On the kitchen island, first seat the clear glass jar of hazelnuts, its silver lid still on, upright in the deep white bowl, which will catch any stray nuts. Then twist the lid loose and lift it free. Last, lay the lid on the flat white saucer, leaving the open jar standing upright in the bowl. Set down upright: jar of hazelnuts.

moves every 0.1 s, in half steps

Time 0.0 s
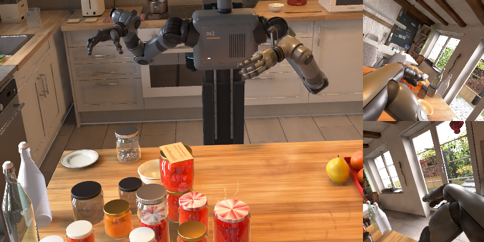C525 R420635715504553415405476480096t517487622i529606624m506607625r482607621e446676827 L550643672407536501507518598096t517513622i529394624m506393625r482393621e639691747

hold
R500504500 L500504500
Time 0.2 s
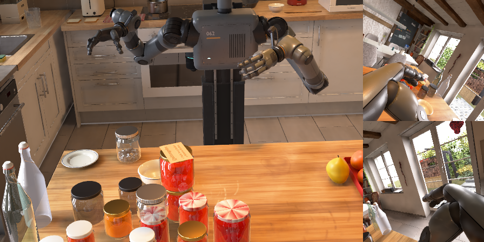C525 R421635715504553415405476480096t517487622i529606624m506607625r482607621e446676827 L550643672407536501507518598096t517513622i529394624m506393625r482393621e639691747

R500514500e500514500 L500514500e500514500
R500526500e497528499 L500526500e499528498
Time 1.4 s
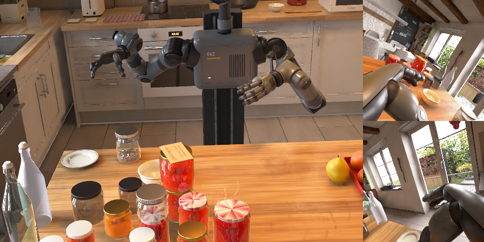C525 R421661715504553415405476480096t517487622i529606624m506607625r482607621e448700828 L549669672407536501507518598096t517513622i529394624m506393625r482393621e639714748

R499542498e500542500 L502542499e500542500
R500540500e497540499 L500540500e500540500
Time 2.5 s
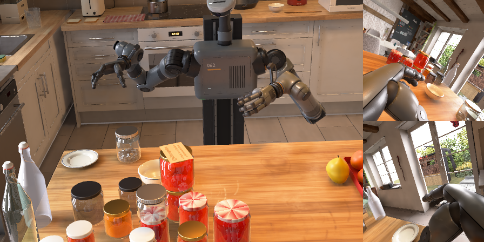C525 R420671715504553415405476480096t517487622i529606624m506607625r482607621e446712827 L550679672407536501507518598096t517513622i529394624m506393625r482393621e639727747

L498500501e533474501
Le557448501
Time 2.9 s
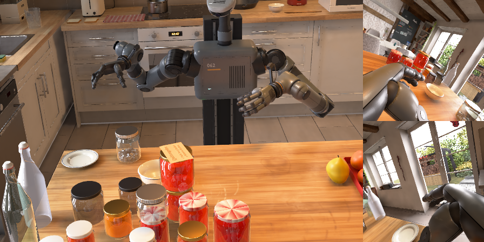C525 R420671715504553415405476480096t517487622i529606624m506607625r482607621e446712827 L549680672407536501507517598096t517513622i529394623m506393625r482393621e649717747

L500498500e555426502
R500500500 Le547424503
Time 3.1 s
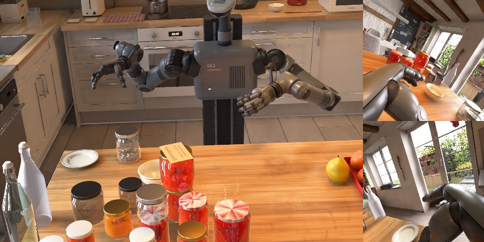C525 R420671715504553415405476480096t517487622i529606624m506607625r482607621e446712827 L550679672407536501507517598096t517513622i529394623m506393625r482393621e655709748

Le541424504
Le534426503
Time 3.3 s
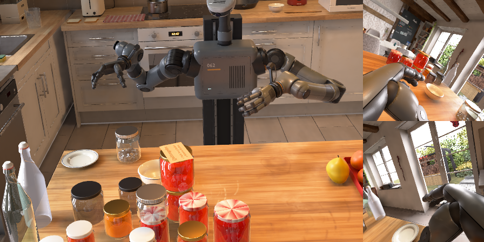C525 R420671715504553415405476480096t517487622i529606624m506607625r482607621e446712827 L550679672407536501507517598096t517513622i529394623m506393625r482393621e660701748

L498500501e527428501
Le524432505
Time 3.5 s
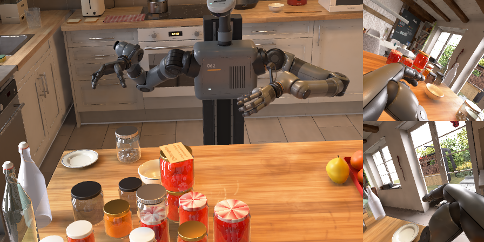C525 R421671715504553415405476480096t517487622i529606624m506607625r482607621e446712827 L550679672407536500507517598096t517513622i529394623m506393625r482393621e663693748

Le517436504
Le512444503
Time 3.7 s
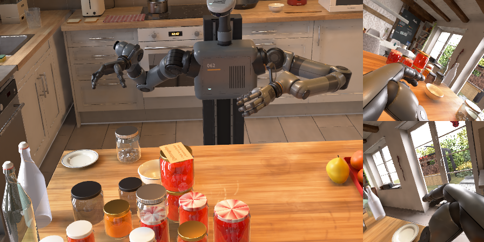C525 R420671715504553415405476480096t517487622i529606623m506607625r482607621e446712827 L549679672407535500507517598096t517513622i529394623m506393625r482393621e665686748

L501500502500502500500e507448501
Le505456502
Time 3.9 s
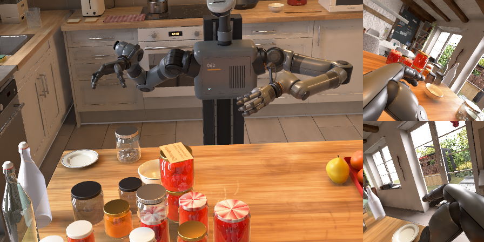C525 R421671715504553415405476480096t517487622i529606624m506607625r482607621e446712827 L550679673407536501507517598096t517513622i529394623m506393625r482393621e666680749

L500500500e503464501
Le502468499
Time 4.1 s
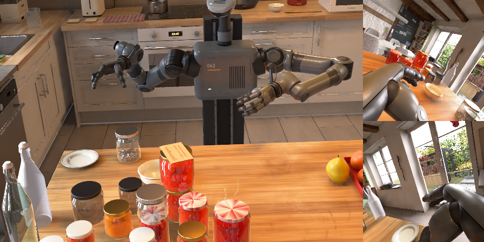C525 R420671715504553415405476480096t517487622i529606624m506607625r482607621e446712827 L550679672407536501508517598096t517513622i529394623m506393625r482393621e666676749

Le503474501
L498500501
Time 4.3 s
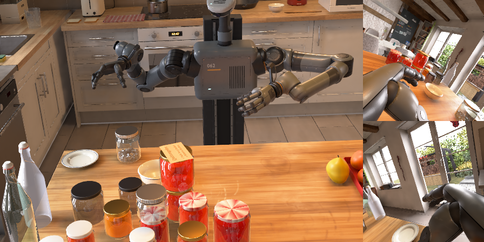C525 R420671715504553415405476480096t517487622i529606624m506607625r482607621e446712827 L550679672407536501508517598096t517513622i529394623m506393625r482393621e666673749

R498500496 L493502499
R495500489502498499500 L484504498
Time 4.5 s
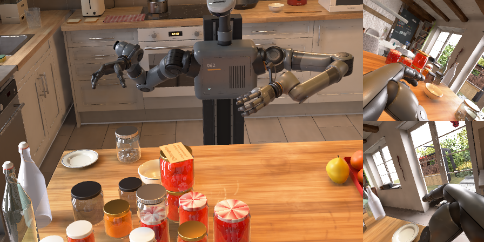C525 R420671715504553415405476480096t517487622i529606624m506607625r482607621e446712827 L549680672407535501507517598096t517513622i529394623m506393625r482393621e666672748

R490502478501496497500 L467506495499498503500
R486502467503496497500 L451508493500498504500
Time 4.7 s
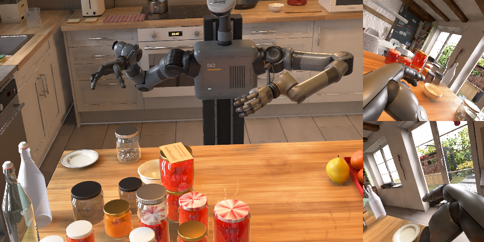C525 R420671713506553415405477479096t517487622i529606624m506607625r482607621e444711826 L546680672406535500507517598096t517513622i529394623m506393625r482393621e665670745

R482502460502494495500 L440510493502498504500e468430446
R480502454502492495500 L433512492502496505500
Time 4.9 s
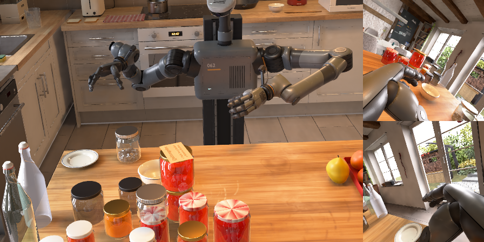C525 R418671708509554416405479476096t517487622i529606623m506607625r482607621e439709823 L539681671405533500506517598096t517513622i529394623m506393625r482393621e661663739

R478504449502492495500 L427518488502494505500
R474504441504492494500 L416520487501494506500
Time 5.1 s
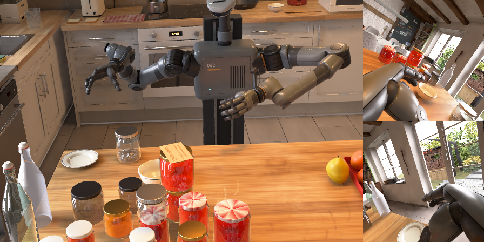C525 R416672703513554417406481473096t517487622i529606623m506607625r482607621e435707819 L532682670405530499504516599096t517513622i529394623m506393625r482393621e655657732

R471504434506490493500 L404522485501494506500
R470504430505490491500 L398524486502494505500
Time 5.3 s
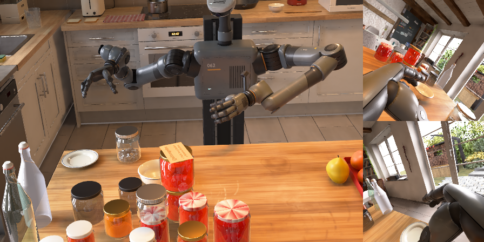C525 R413672696517556419406484469096t517487622i529606623m506607625r482607621e430704814 L521685668404528497501517599096t517513622i529394623m506393625r482393621e647656723

R470504430503490492500 L396522487503494507500
R470502430503490492500 L396520487501492508500
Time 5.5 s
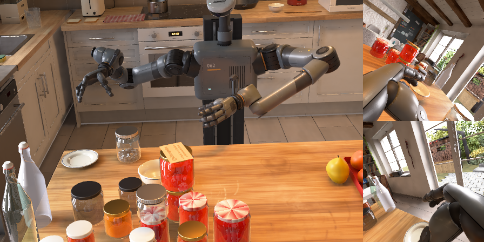C525 R409673688522557421407488465096t517487622i529606623m506607625r482607621e426700809 L510687667404526495499516599096t517513622i529394623m506393625r482393621e637656714

R470502430503488492500 L397522488501492508500
R470504430503488492500 L397522488502494510500
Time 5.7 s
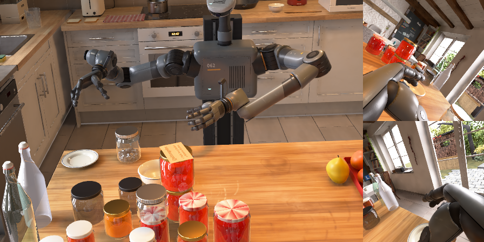C525 R406673681528557423408492461096t517487622i529606623m506607625r482607621e422697803 L499689665403523492496515599096t517513622i529394623m506393625r482393621e626658708

R470504430503490492500 L401524489504494509500
R471504430503490492500 L407528488504494509500
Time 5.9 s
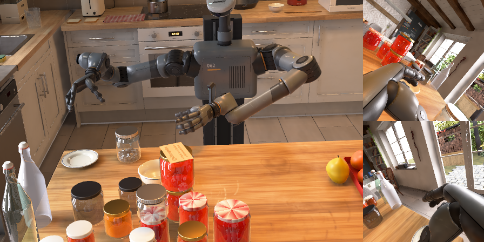C525 R403674673533558425410495457096t517487622i529606623m506607625r482607621e419693797 L488692663403520491494514599096t517513622i529394623m506393625r482393621e616661704

R471502430503490492500 L415530489502494510500
R471502430503490492500 L429530492501494508500
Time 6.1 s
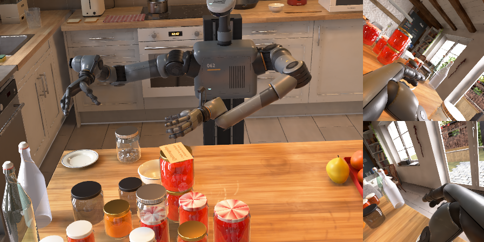C525 R400674665538558427412499453096t517487622i529606623m506607625r482607621e417689790 L479695662402517489491514599096t517513622i529394623m506393625r482393621e606666702

R471504430503490492500 L442526493503494507500
R471504430504490494500 L461518495
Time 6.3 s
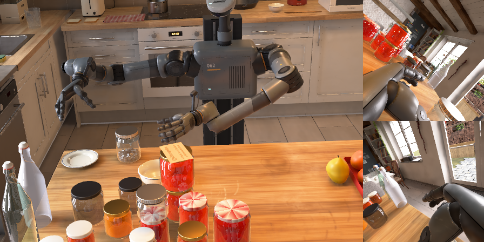C525 R397675658542558430414502450096t517487622i529606623m506607625r482607621e416685783 L472698661402515487489513599096t517513622i529394623m506393625r482393621e599670701

R472504431504490494500 L480510498
R475502439503492492500 L493504499501498502500
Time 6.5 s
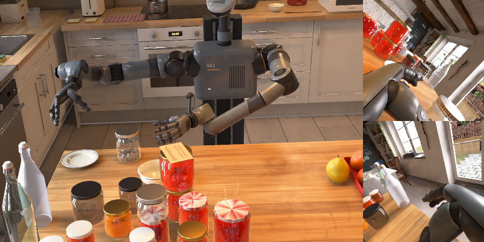C525 R394675650546558433416505446096t517487622i529606623m506607625r482607621e415682775 L470699661402514487489512599096t517513622i529394623m506393625r482393621e596672701

R479500448501494493500
R487500464501496497500
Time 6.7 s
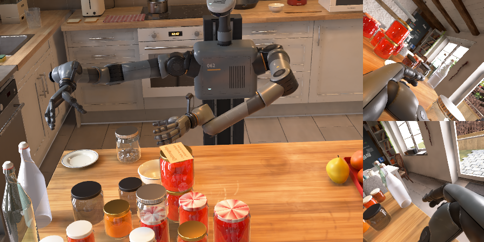C525 R391675645550558435418508444096t517487622i529606623m506607625r482607621e416680767 L470699661402514486488512599096t517513622i529394623m506393625r482393621e596672701

R496502480499496498500
R500500491499498498500
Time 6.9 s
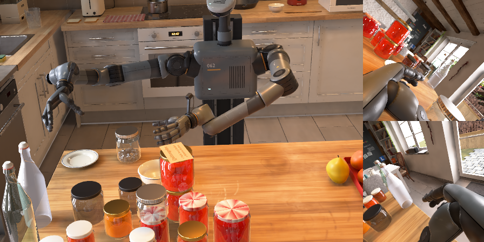C525 R390675642551557436418509443096t517487622i529606623m506607625r482607621e416680764 L470699661402514486488512599096t517513622i529394623m506393625r482393621e596672701

hold
hold
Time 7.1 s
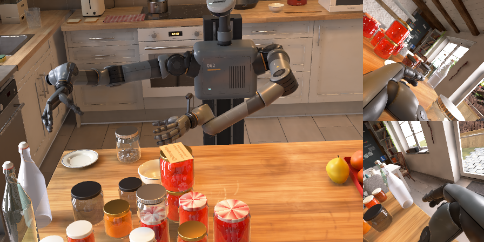C525 R390675642551557436419509443096t517487622i529606623m506607625r482607621e416680763 L470699661402514486488512599096t517513622i529394623m506393625r482393621e596672701

hold
L496502500500498500500
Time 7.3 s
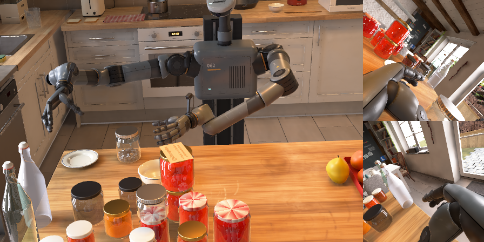C525 R390675642551557436418509443096t517487622i529606623m506607625r482607621e416680763 L470699661402514486488512599096t517513622i529394623m506393625r482393621e596672701

L489506500500496500500
R500500500 L474514500500492500500
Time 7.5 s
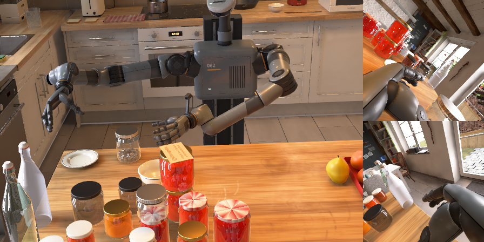C525 R390675642551557436418509443096t517487622i529606623m506607625r482607621e416680763 L468700661402514485487512598096t517513622i529394623m506393625r482393621e594673701

L458522499500486500500
L446526497500484500500
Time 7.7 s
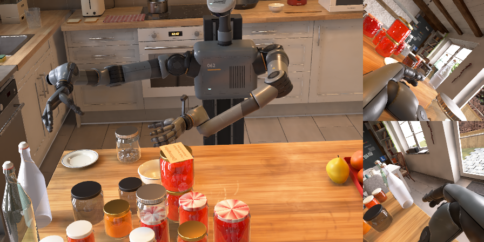C525 R391675642551557436418509443096t517487622i529606623m506607625r482607621e416680763 L464702660403514480482512598096t517513622i529394623m506393625r482393621e588675702

L444526496500484500500
L447520495500486500500
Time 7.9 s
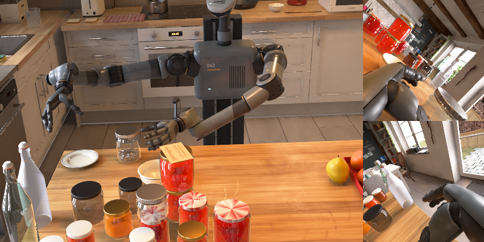C525 R390676642551557436418509443096t517487622i529606623m506607625r482607621e416680763 L458705660404514475476512596096t517513622i529394623m506393625r482393621e580678704

L453512492
L456506489500496500500
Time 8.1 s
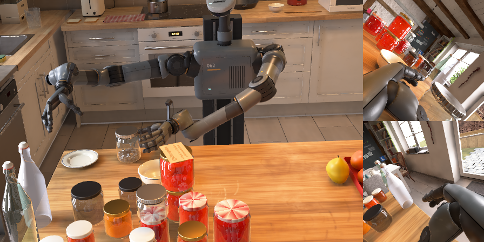C525 R390675642551557436418509443096t517487622i529606623m506607625r482607621e416680763 L453706659405514472473512596096t517513622i529394623m506393625r482393621e574680706

L459504487
L462502488
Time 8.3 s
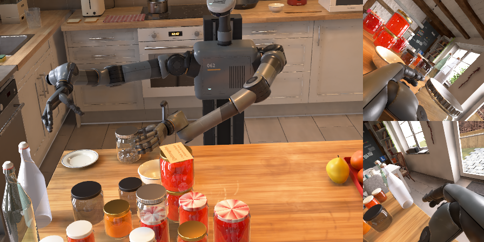C525 R390675642551557436418509443096t517487622i529606623m506607625r482607621e416680763 L448707657405514471473512595096t517513622i529394623m506393625r482393621e569681708

L467502490t500498501i500502501m500503500r500503500
L478500494t500492502i499508501m500508500r501508500
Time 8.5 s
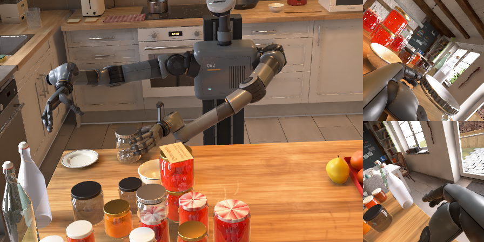C525 R390675642551557436418509443096t517487622i529606623m506607625r482607621e416680763 L444707656405514471473512595096t517512622i529394624m506394625r482394621e565682710

L488500497t500489501i499511501m500512500r501512500
Lt500492501i499511500m500512500r501512500
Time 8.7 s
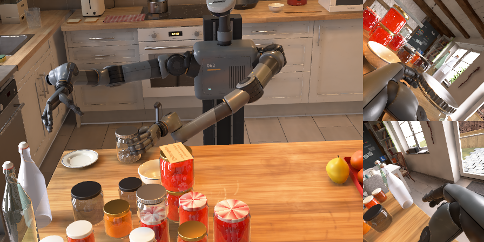C525 R390675642551557436418509443096t517487622i529606623m506607625r482607621e416680763 L442707656405514471473512595089t517507623i528402625m506401625r483401621e563683711

Lt500500501i499511500m500512500r501512500
Lt500492501i500503501m500501500r500505500
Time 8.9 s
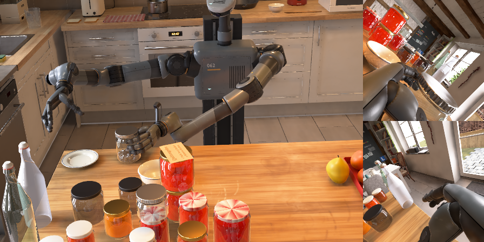C525 R390675642551557436418509443096t517487622i529606623m506607625r482607621e416680763 L442707656405514471473512595085t517507623i528406624m506407625r483409621e563683711

Lt501473502i499509502m500502500r500501500
Lt502455499i499517501m500505500r500503500
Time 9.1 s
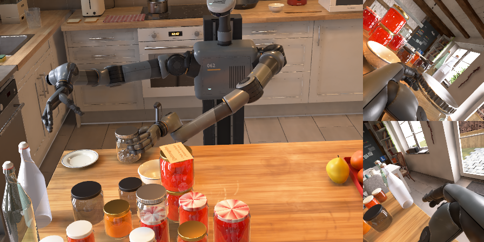C525 R390675642551557436419509443096t517487622i529606623m506607625r482607621e416680763 L442707656405514471473512596083t517504624i528405625m506406625r483409621e563683711

Lt502455497i498523500m500511500r500506500
Lt502458497i498524500
Lm500512499
Lt502458497i498524500
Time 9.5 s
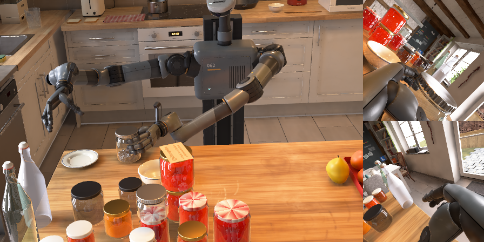C525 R390675642551557436418509443096t517487622i529606623m506607625r482607621e416680763 L442707656405514471473512596081t517502624i528405625m506406625r483408621e563683711

Li498524500
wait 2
R504498498501502502500t500501500i500499500r500497500 L501496497
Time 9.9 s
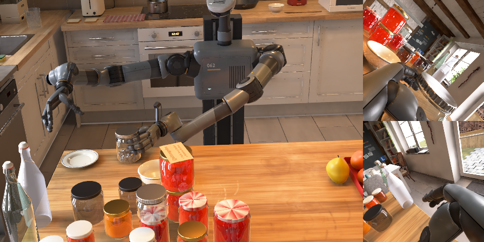C525 R390675642551557436418509443096t517487622i529606624m506607625r482607621e416680763 L442707656405514471473512596081t517502624i528405625m506406625r483408621e563683711

R511496495504502505500t500509503i500495502m500497501 L501490497
R525490491508506508500t500501501i500499501m500498500r500498500 L501476497e500478496
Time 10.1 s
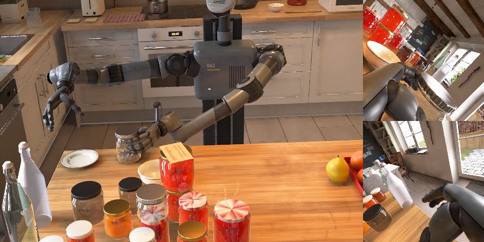C525 R392675641549560436418508444096t517492623i529603624m506606625r482604621e416679764 L442707656405514471473512596081t515502624i528406625m506405625r483408621e563683711

R539484489512510512500t500500501i500499500m500498500 L504462498e503464492
R554478489516512517500 L507448497e507456491
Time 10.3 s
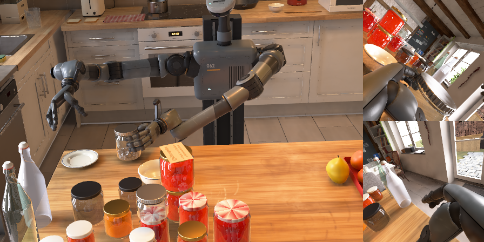C525 R396674639543565438415507448096t517490623i529601625m506605625r482604621e416675764 L442703655405514471473512595081t514502624i528406625m506405624r483407621e563679710

R564474487520514520500 L513440490500498500500t507458497i498523500e515464489
R565474485522514521500 L522438475500496500500e517458488
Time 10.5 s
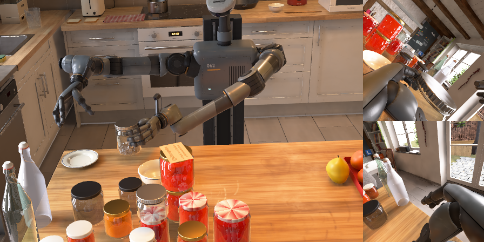C525 R403672638535573441412504453095t517490622i528599626m506604625r482604621e417669762 L444696654406514470472511595081t514502624i528406625m506405624r483407621e564675709

R564476481523516523500e514474452 L525446463500496500500e514452492
R564476481520516522500 L531452451498496501500e518454490
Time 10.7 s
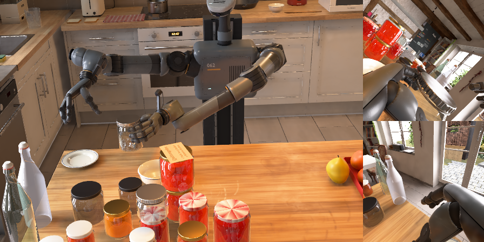C525 R409670636525580445409501459095t517490622i528599626m506604625r482604621e418666757 L447691649406514469470512595081t515502624i528405625m506405624r483407621e566670708

R566478480520514522500 L537460449500496500500
R566474482522514521500 L545468439500494500500
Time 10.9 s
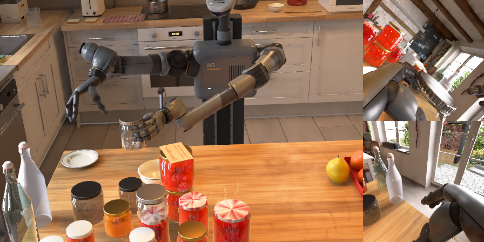C525 R415668634516586451407497464095t517490622i528599626m506604625r482604621e420664751 L451687643407514467469512594081t515502624i528405625m506405624r483407621e568666707

R568476481522516521500 L549482433
R567476479520516522500 L553490422498496501500t507458497
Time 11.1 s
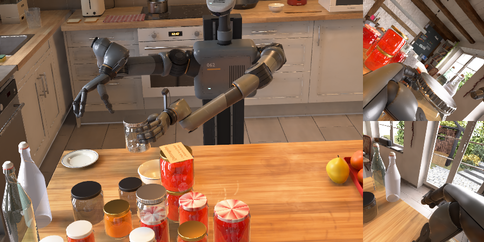C525 R421665632506590457405492470095t517490622i528599626m506604625r482604621e424663742 L456686635407514466468512594081t515502624i528405625m506405624r483408621e571666706

R566478480520514522500 L556496419498494501500
R558480483519512518500 L555500421500494500500
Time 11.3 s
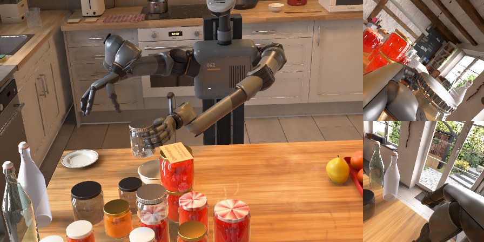C525 R428663630497593464404487474095t517490622i528599626m506604625r482604621e429661734 L462687625408514464466512593081t517502624i528405625m506405624r483408621e573667705

R547484488515510515500 L554496424
R533488495509506511500e527478473 L549496433500496500500
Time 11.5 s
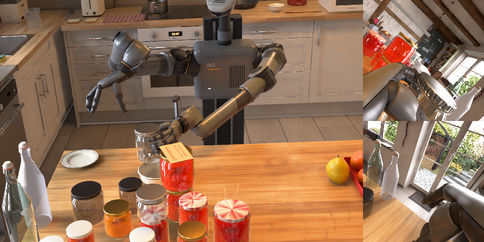C525 R431662629492595468404484476095t517490622i528599626m506604625r482604621e433659728 L466687619408514463465512593081t517502624i528405625m506405624r483408621e574669705

R517492499505502507500e515478489 L540496446500496500500
L525498467
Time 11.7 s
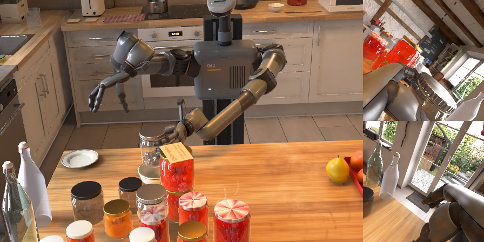C525 R433661628489595471404482477095t517490622i528599626m506604625r482604621e435657727 L471687611409514462463512592081t517502624i528405625m506405624r483408621e575671705

R500498504500500500500 L512494484
L505494496500498500500
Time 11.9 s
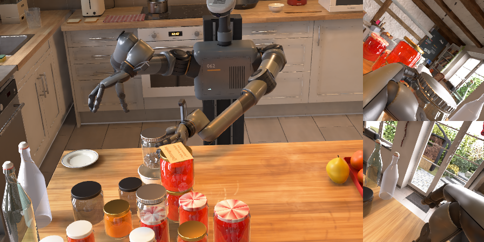C525 R433662628489595471404482477095t517490622i528599626m506604625r482604621e435656727 L472687610409514462463512592081t517502624i528405625m506405624r483408621e575672705

hold
hold
